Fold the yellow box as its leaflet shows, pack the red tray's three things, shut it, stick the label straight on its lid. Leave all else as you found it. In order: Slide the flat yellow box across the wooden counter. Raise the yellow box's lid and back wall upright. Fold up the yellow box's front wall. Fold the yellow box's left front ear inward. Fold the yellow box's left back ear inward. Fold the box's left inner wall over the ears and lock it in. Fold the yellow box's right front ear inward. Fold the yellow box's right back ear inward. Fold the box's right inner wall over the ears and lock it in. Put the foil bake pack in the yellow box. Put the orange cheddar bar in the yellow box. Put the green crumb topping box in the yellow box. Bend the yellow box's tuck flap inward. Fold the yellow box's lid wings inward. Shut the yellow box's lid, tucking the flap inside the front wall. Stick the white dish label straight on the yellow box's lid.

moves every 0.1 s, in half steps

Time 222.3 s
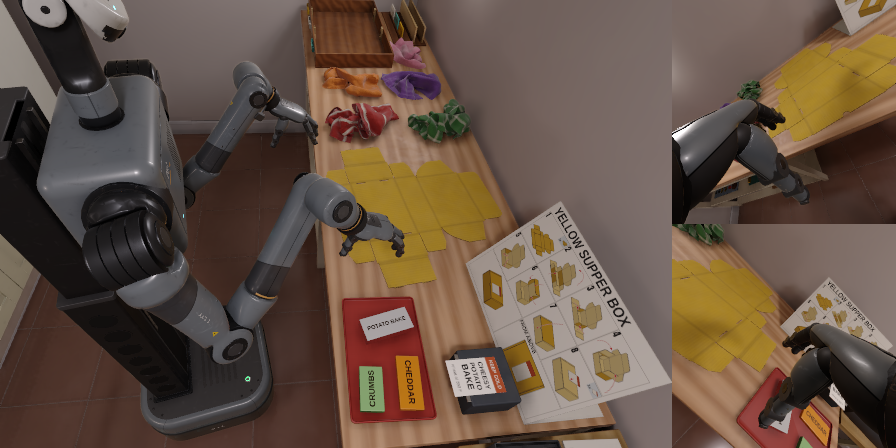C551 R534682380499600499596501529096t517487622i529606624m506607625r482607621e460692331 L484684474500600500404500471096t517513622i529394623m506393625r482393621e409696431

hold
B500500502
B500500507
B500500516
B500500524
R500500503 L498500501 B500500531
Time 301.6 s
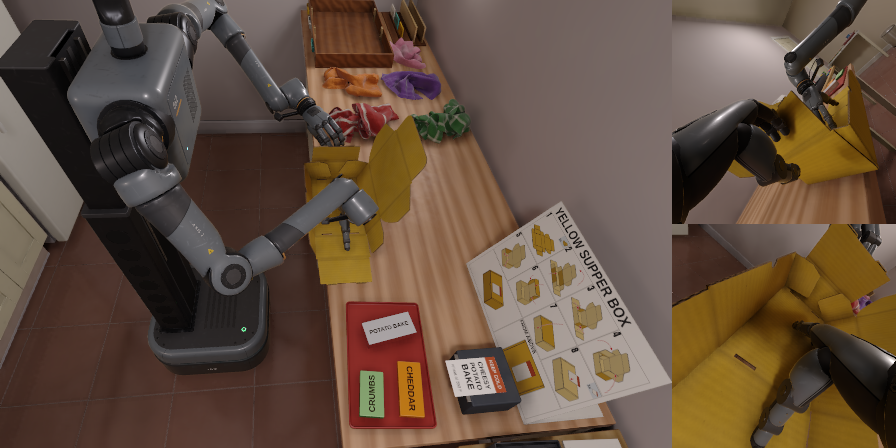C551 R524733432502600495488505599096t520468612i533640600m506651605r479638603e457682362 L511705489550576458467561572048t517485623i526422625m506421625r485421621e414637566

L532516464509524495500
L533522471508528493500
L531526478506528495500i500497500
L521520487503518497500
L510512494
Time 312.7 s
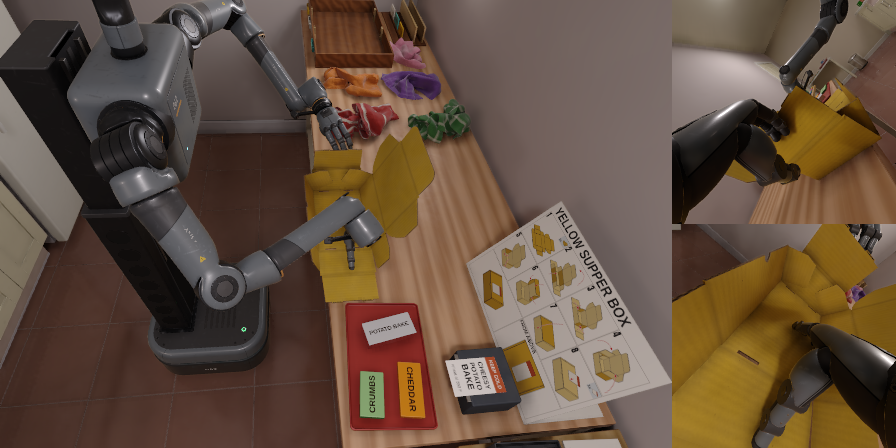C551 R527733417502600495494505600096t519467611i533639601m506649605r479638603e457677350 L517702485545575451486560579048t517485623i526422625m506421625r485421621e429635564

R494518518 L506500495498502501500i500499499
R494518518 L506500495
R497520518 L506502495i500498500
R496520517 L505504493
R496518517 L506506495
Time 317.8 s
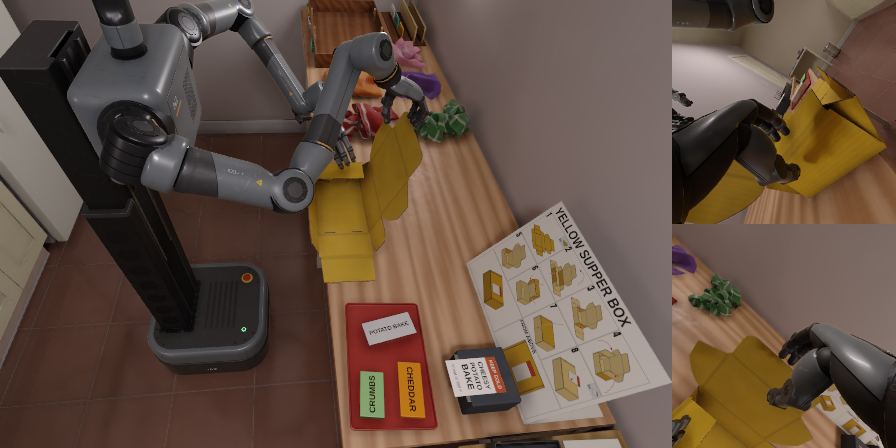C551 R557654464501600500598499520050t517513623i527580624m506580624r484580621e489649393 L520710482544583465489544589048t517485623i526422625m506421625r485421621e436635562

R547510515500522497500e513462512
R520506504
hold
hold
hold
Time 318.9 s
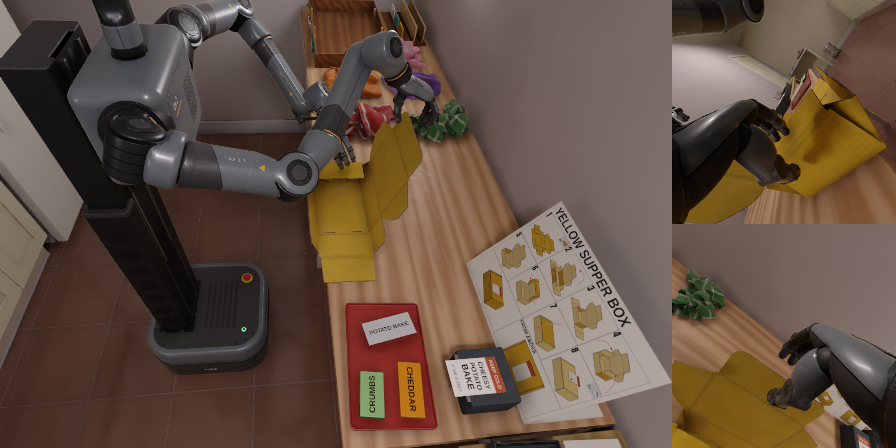C551 R563656467502600500599498510050t517513623i527580624m506580624r484580621e491644396 L520710482544583464489544589048t517485623i526422625m506421625r485421621e436636562

R503518500t500501500i500499500m500499500r500499500 Li499513498
R503534503t500505500i500495500m500495500r500495500
R503540503
R503538503t500505500i500495500m500495500r500495500
R503538503t500504500i500495500m500495500r500495500
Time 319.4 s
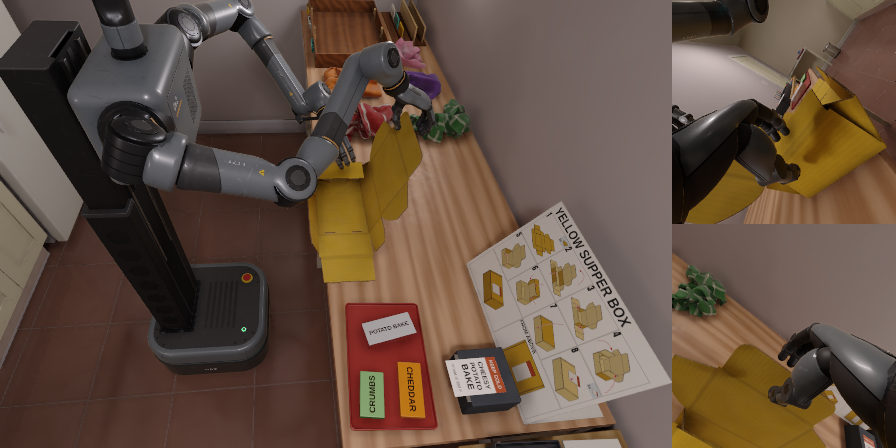C551 R563663467502600500599498510041t517518623i526575624m506575624r485575621e490648395 L520710482544583465489544589048t517485623i526422625m506421625r485421621e436636562

R504536502t500504500m500495500r500494500
R504524502502500499500i500496500m500495500r500494500
Rt500504500i500496500m500495500r501494500
Rt500504500i500496500m500495500r501494500 Li499512499
Rt500504500i500496500m500495500r501494500
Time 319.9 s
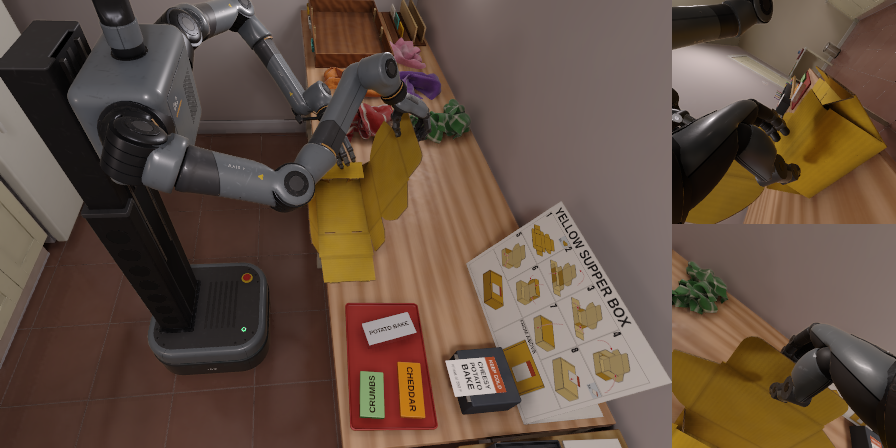C551 R563668467503600501599497510029t517523623i526569624m506567624r486567621e489650394 L520710482544583465489544589048t517485623i526422625m506421625r485421621e436636562

Rt500504500i500496500m500495500r501494500
Rt500504500i500496500m500495500r501494500
R503502497t500504500i500496500m500495500r501494500 L501520504
R505500496t500504500i500496500m500495500r501494500
Rt500505500i500496500m500495500r501494499
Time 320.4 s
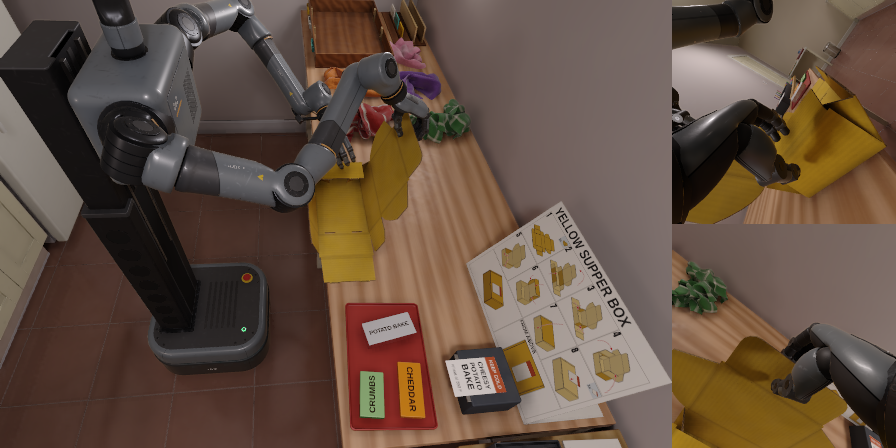C551 R563667467503600501599497511017t517528624i525563625m506560625r487557621e489650394 L520710482544583465489544589048t517485623i526421625m506421625r485421621e436635562

R503502500t500505500i500496500m500495500r501494499
Rt500505500i500495500m500495500
Rt500505500i500495500m500495500
Rt500505500i500495500m500496500r500501500 Li499512498
Rt499500500i500495500m500497500
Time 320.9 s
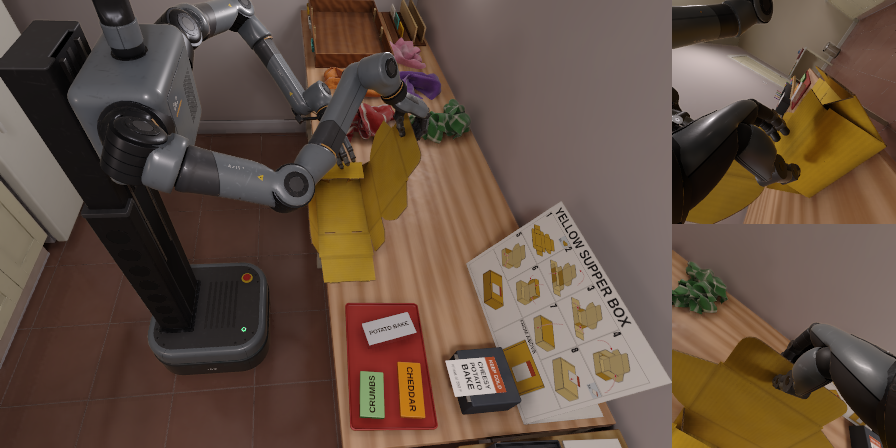C551 R563667467503600501599497511004t517534624i524556625m506553625r487553621e489651394 L520710482544583465489544589048t517485623i526421625m506421625r485421621e436635562

Rt500499500i500495500
Rt500507498i500497499m500498499r500499499
R503502503t502520493i499493496m500495497r500498499
Rt503529488i499488494m500492496r500497499
R504502502t504529487i499487493m500491495
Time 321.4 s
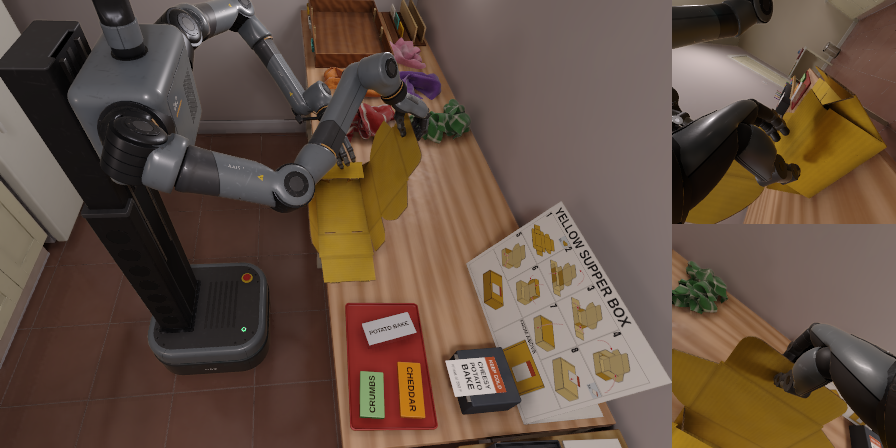C551 R563668467503600500599497511000t517537623i524552624m506552625r487554621e489651394 L520710482544583465489544589048t517485623i526422624m506421625r485421621e436635562

Ri499486494m500490495r500496498 Li499511499
R494498500r500495498
R470494496500502494500
R452492494501502489500i499486493
R444492493502500487500 Li499511499
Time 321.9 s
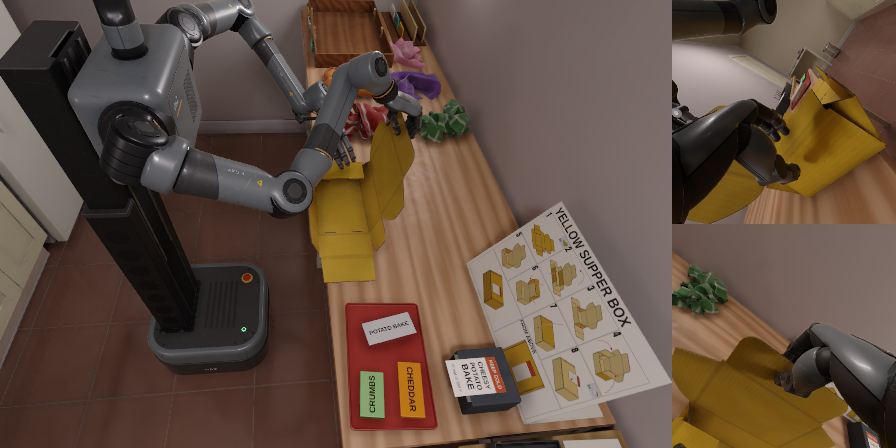C551 R557666466507600501599493510000t516538623i524552624m506552625r487553621e487654391 L520710482544583465489544589048t517485623i526421625m506421625r485421621e436635562

R444494493501500489500
R444494493501502489500e488522474
R444496493501502489500
R442496492501500489500 L501520504
R452492494502500490500
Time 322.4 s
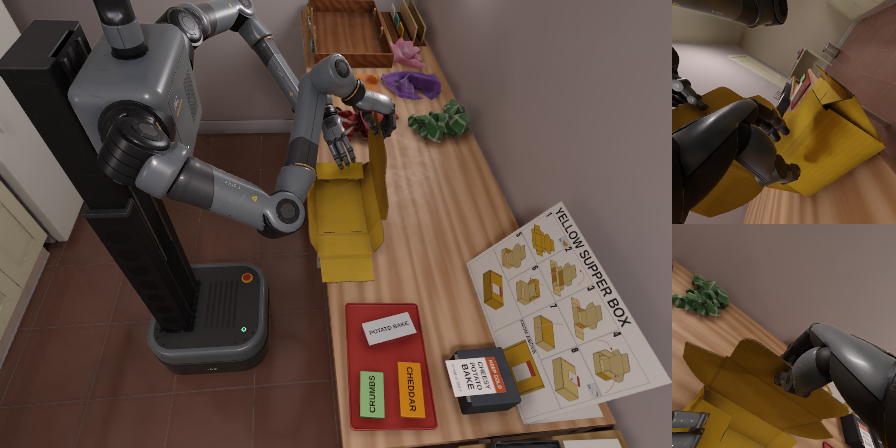C551 R543665465518598502598482510000t516538623i524552623m506551625r487552620e483662383 L520710482544583465489544589048t517485623i526421625m506421625r485421621e436635562

R475492498
R494498502
Li499508499
Li499507499
L500512506
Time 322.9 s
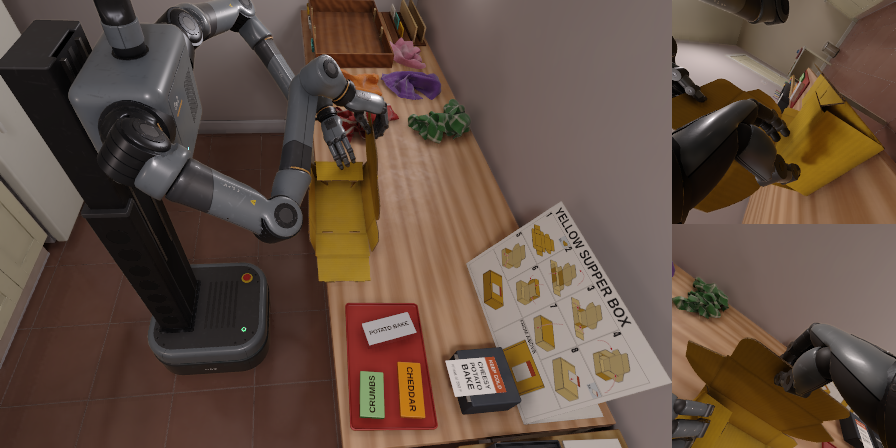C551 R538664464521598502597479510000t517538623i524552623m506551624r487551620e482663383 L520711482544583465489543590047t517485623i526424625m506421625r485421621e436635562

L501504504503500500500i499506499
L502494506500500500500i499505500
L504494505
L501498502i500501500
Rt505528487i499488494 Li500498500
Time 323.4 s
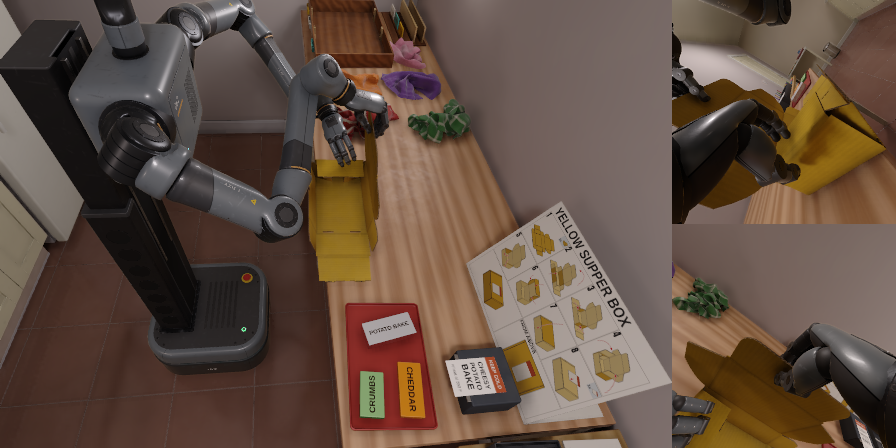C551 R538664464521598502597479510000t517538623i524552623m506551624r487551620e482663383 L520709483544583465489544589044t517485623i526428624m506421625r485421621e436634563

Li500496500
Li500495501
Li500495501
Li500495501
L500502497
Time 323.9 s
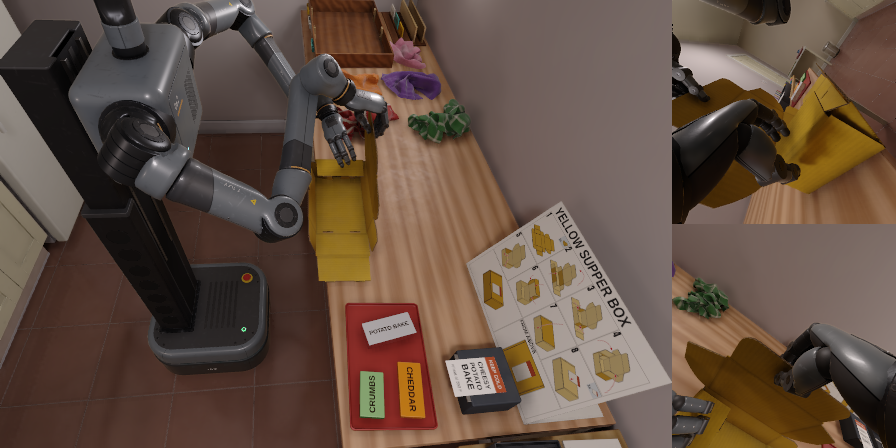C551 R538664464521598502597479510000t517538623i524552623m506551624r487551620e483663383 L520709483544583465489543589047t517485623i526423625m506421625r485421621e436634563

Li500497500
hold
R498500501 L498502501
hold
Rm500490494
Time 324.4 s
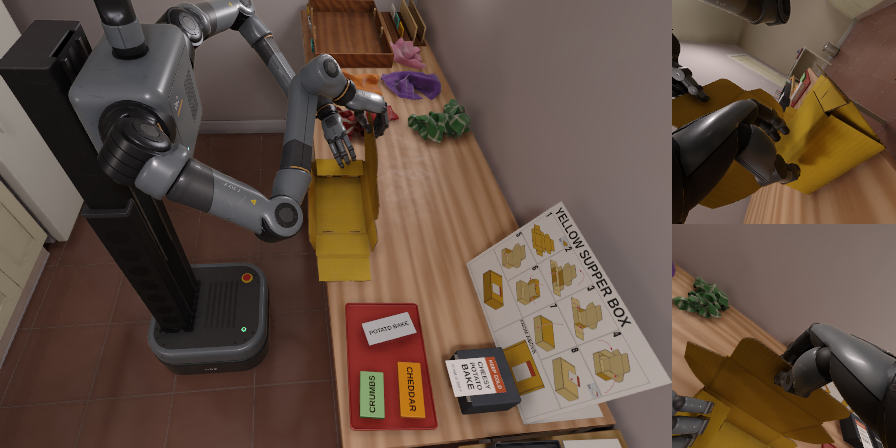C551 R538664464521598502597479510000t517538623i524552623m506551624r487551620e482663383 L520709483544583465489543590049t517485623i527420625m506421625r485421621e436634563

R489500499
R475502498
R466502498
R466502498
R476502500 Li500501499
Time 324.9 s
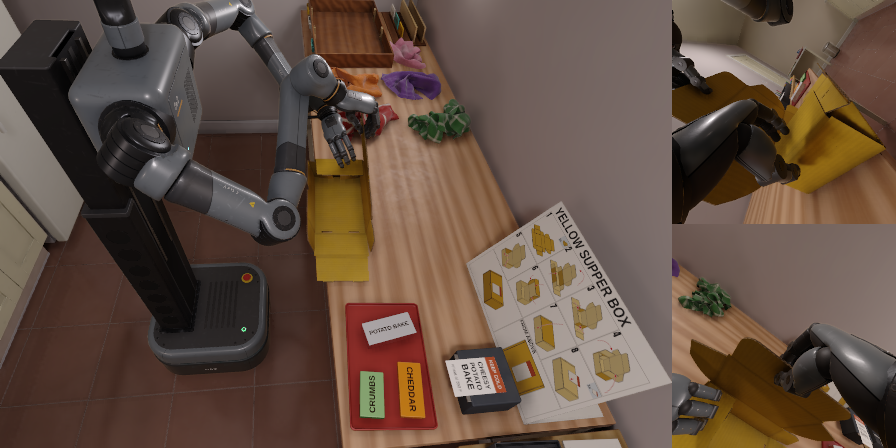C551 R532664464521598502597479510000t517538623i524552623m506551624r487551620e481665382 L520709483544583465489543589048t517485623i527420625m506421625r485421621e435634563

hold
R498500501
R500500500
L502502499500500500500i500500501
L503504503493502501500
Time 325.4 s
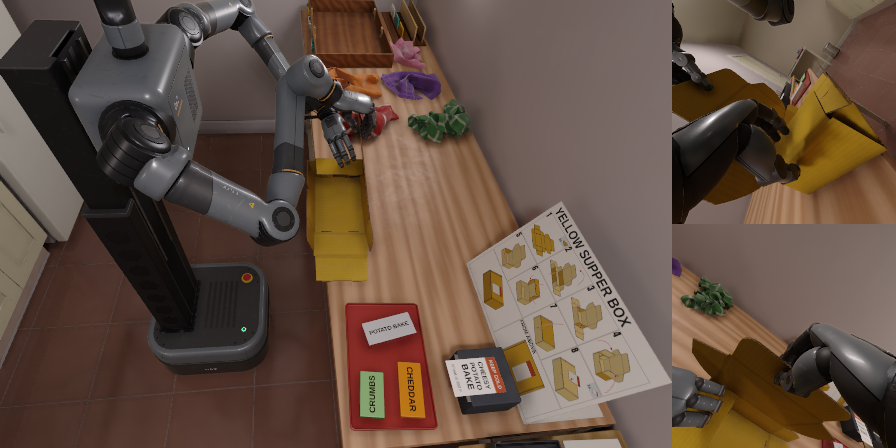C551 R530664464521598502597479510000t517538623i524552623m506551624r487550619e481665382 L520709483543583465489544589048t517485623i526421624m506421625r485421621e436634563

L504506510483506502500e507508496
L504508510484506500500
L504508507496506498500
L501512502510504499500i500502500
L499514496521502500500i500504500
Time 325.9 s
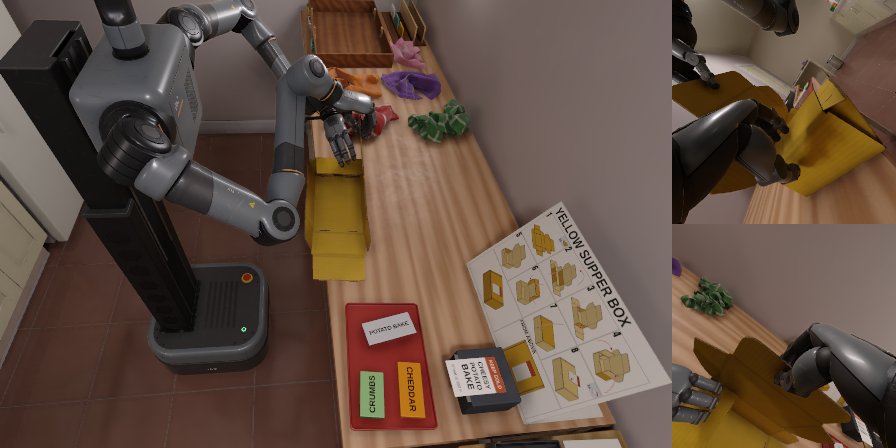C551 R530664464521598502597479510000t517538623i524552623m506551624r487550619e481665382 L521710484541580456494551586050t517485623i527418625m506421625r485421621e438636562

L498514494521502500500
R502500499 L503508497i500505500
Rt506528487i499488495r500500501 Li499506500
hold
hold
Rt505528487r500498499 Li499507499
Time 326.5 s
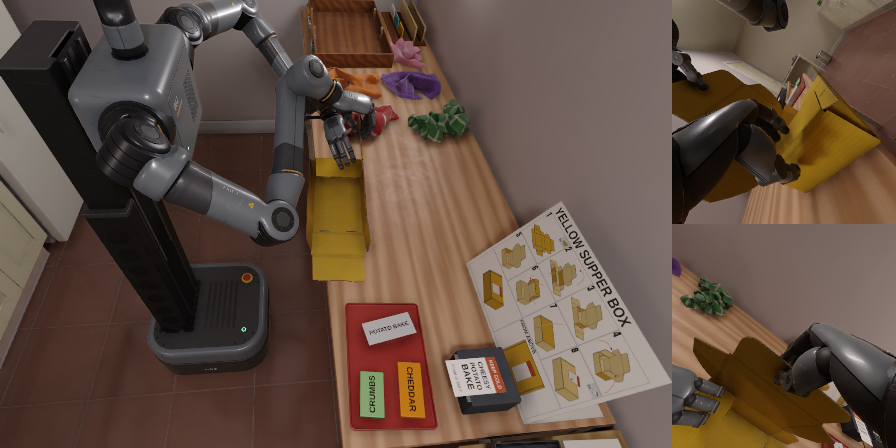C551 R530664464521598502597479510000t518538623i524552624m506551624r487551620e481666382 L520711484541583463495543590049t517485623i527419625m506421625r485421621e439634562

hold
Li499508499
L500514500513500499500
R501500502 L500518497527500500500
L499526496535500501500i499508500
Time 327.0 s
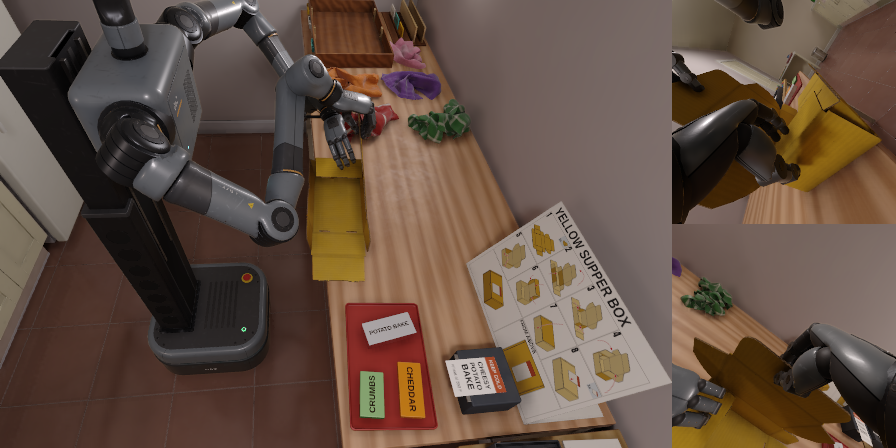C551 R530664464521598502597479510000t517538623i524552624m506551624r487550620e481666382 L520711483542585469496536593049t517485623i527420624m506421625r485421621e440631561

L500538497537500503500
L500550497537500503500
L500562497539498503500i499507501
L500574500544498505500
R511504501 L513500502496500501500i500504502
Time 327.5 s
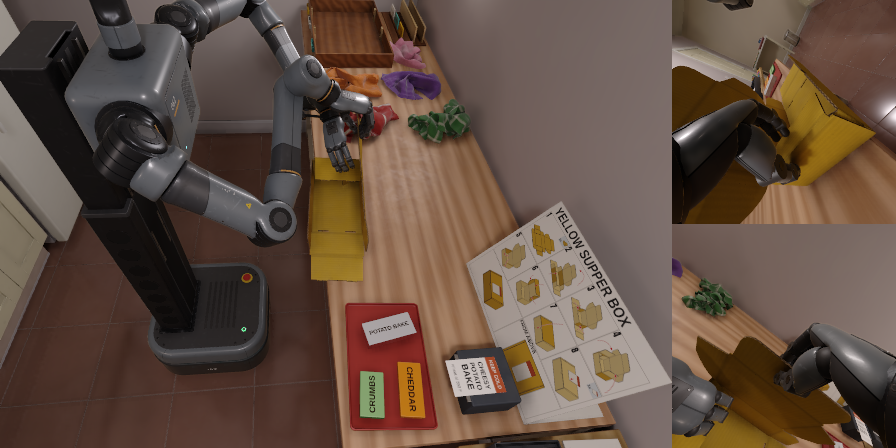C551 R529664464521598503597478510000t518538623i524552624m506551624r487550620e480666382 L520711481542590488497515599046t517486623i526425623m506421625r485421621e447623559

Li500501502
L512488508492500499500i500500503
L512490505i500500503
Li500499501
L502502499
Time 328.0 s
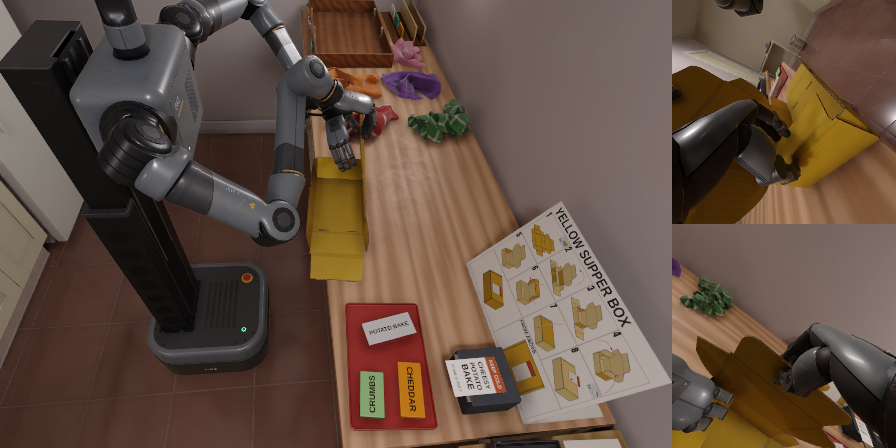C551 R531664464521598502597479510000t518538623i524552624m506550624r487550620e481666382 L522710482541589483497520598047t517486623i526425626m506421625r485421621e446624560

L499496498i500498499
L499494498i500498499
L500494500i500498499
Li500498500
Li500498500
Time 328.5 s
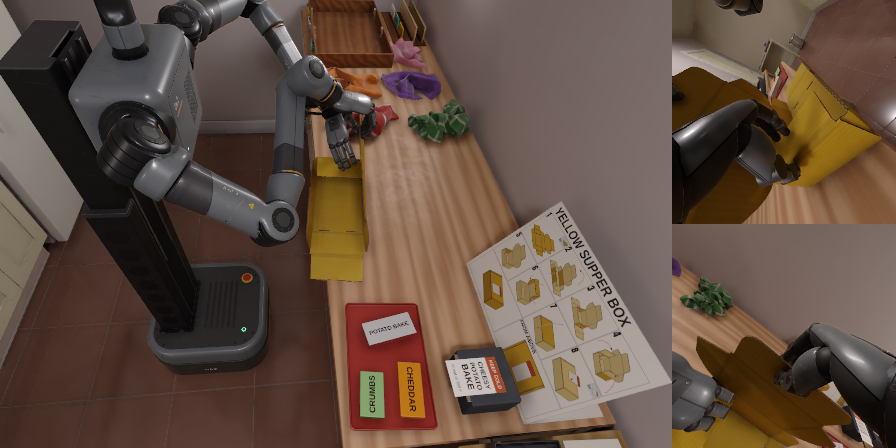C551 R530664463521598502597479510000t518538623i524552624m506550624r487550620e481666382 L521709481542589484497519598048t517486623i526422625m506421625r485421621e446623560

hold
hold
hold
Li500499499
hold
L500500500
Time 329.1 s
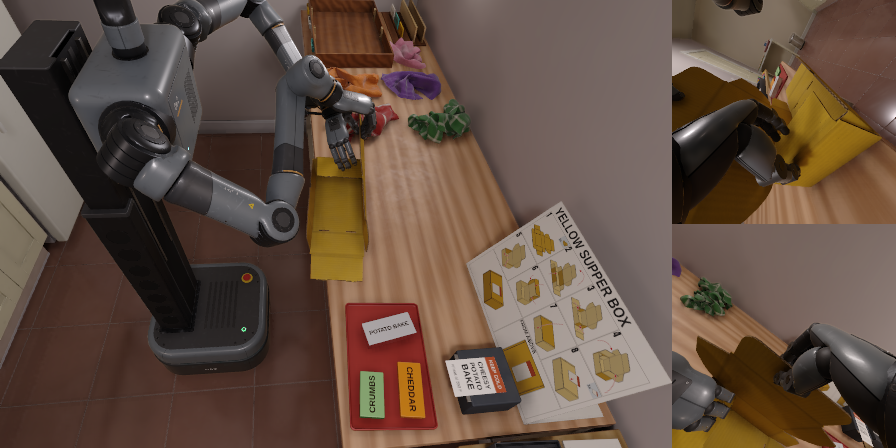C551 R530664463521598502597479510000t518538623i524552624m506550624r487550620e481666382 L521709481542589484497519598049t517486623i527421624m506421625r485421621e446623560

L498500501
hold
hold
Li500501501
hold
